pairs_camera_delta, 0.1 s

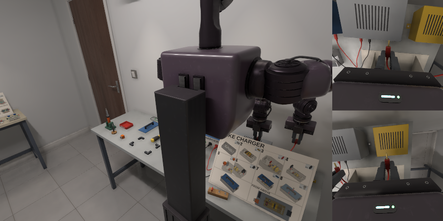R 640 149 897, 19 84 50, 73 22 -64, 12. L 500 153 1002, 16 86 48, 73 22 -64, 12. Base. Camera 1586, -9 -91 -41

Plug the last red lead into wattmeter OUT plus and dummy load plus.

R: position x=+4 y=+44 z=-4 rotation rx=-1.7 ry=-0.4 rz=+1.2 grip=-12 | L: position x=+3 y=+50 z=-5 rotation rx=-1.7 ry=-0.4 rz=+1.2 grip=-12 | base forward=+0 left=+0 turn_left=+0.0
